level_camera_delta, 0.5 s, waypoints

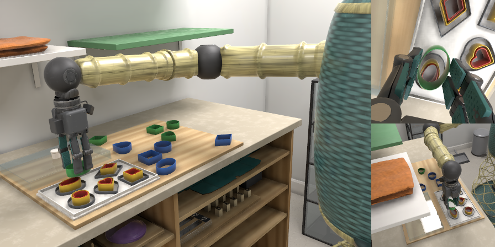R -300 385 891, 2 100 0, 73 -1 -68, 43. Camera 469, -1 31 95, 100 4 0

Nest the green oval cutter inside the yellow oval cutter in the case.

R482505475500501501495
